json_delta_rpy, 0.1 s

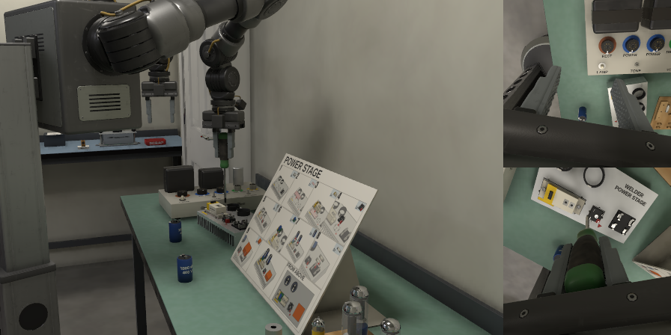R 453 -47 236, 0 0 -100, 49 -87 0, 29. L 438 271 311, 0 0 -100, 82 -57 0, 60. Base. Camera -441 -1248 490, 63 76 -19, 77 -64 -1

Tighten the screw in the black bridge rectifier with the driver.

{"right": {"position": {"x": -0.7, "y": -2.2, "z": 1.5}, "rotation": {"roll": 0.0, "pitch": 0.0, "yaw": 11.7}, "grip": 0.00}}
